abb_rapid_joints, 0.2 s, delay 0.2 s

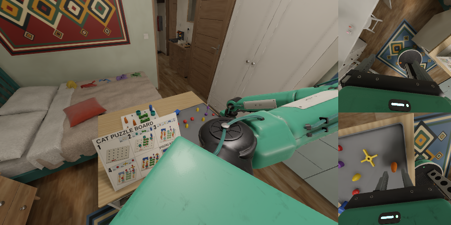R joints 74 133 -115 110 -91 51 -85, 77 -696 83, 1 0 -100, -87 50 -1, 38. L joints 141 67 -125 99 110 -100 28, 518 460 447, 0 0 -100, 0 -100 0, 110. Torso joints 736. Base. Head -55 43. Camera 99 -68 695, 42 -60 -68, -82 -57 0
T_ROB_R: MoveAbsJ [73.7,132.5,-115.2,109.7,-91.2,50.9,-85.3], vmax, fine, tool0;
T_ROB_R: g_MoveTo 38.0;
T_ROB_L: MoveAbsJ [141.1,67.0,-125.2,98.8,109.9,-100.0,27.5], vmax, fine, tool0;
T_ROB_L: g_MoveTo 110.0;
Set_torso [736.0];
Set_base [0.0,0.0,0.0];
Set_head [-55.1,43.0];

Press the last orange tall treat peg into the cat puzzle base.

T_ROB_R: MoveAbsJ [77.0,128.6,-122.6,106.6,-94.5,45.9,-83.4], vmax, fine, tool0;
T_ROB_L: MoveAbsJ [141.1,67.0,-125.2,98.7,110.0,-100.1,27.5], vmax, fine, tool0;
Set_torso [735.0];
